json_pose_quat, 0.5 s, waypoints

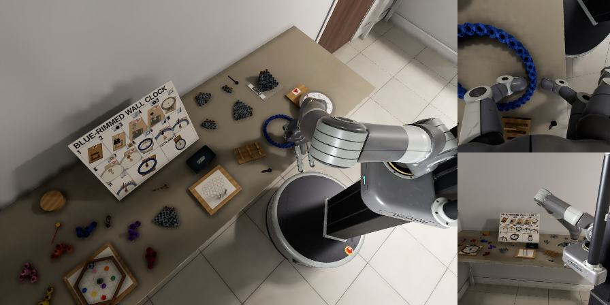R 360 -129 10, 0 0 -100, -61 79 0, 24, tips 0 -25 158, 30 124 157, 0 23 160, -30 124 157. Base. Camera 601 480 1049, 3 -43 -90, -97 -21 8
{"arm": {"position": [0.360, -0.129, 0.010], "rotation": [0.000, 0.324, -0.946, 0.000], "gripper": 0.024, "thumb": [0.000, -0.025, 0.158], "index": [0.030, 0.124, 0.157], "middle": [0.000, 0.023, 0.160], "ring": [-0.030, 0.124, 0.157]}, "base": [0.000, 0.000, 0.000]}

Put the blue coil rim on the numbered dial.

{"arm": {"position": [0.360, -0.129, 0.007], "gripper": 0.014, "thumb": [0.000, -0.021, 0.158], "middle": [0.000, 0.018, 0.160]}}
